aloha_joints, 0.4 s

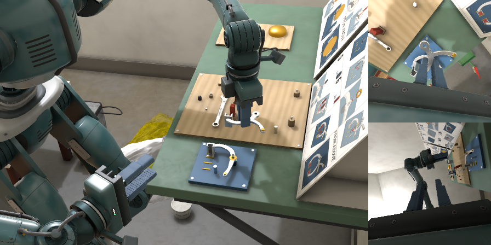R joints 78 72 -93 92 6 58 -18, 487 -231 993, 22 97 1, 0 1 -100, 25. L joints 96 14 -97 67 97 -86 -87, 555 60 905, 1 -1 -100, 65 -76 1, 10. Torso joints 321. Base. Camera 892 -768 1641, -39 66 -64, 89 45 -8
[1.677, 0.250, -1.696, 1.173, 1.700, -1.507, -1.523, 0.09, 1.354, 1.252, -1.631, 1.599, 0.105, 1.012, -0.315, 0.23, 0.321, 0.000, 0.000, 0.000]

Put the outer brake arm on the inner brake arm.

[1.619, 0.124, -1.686, 1.177, 1.664, -1.474, -1.382, 0.00, 1.355, 1.253, -1.631, 1.601, 0.105, 1.010, -0.314, 0.23, 0.322, 0.000, 0.000, 0.000]
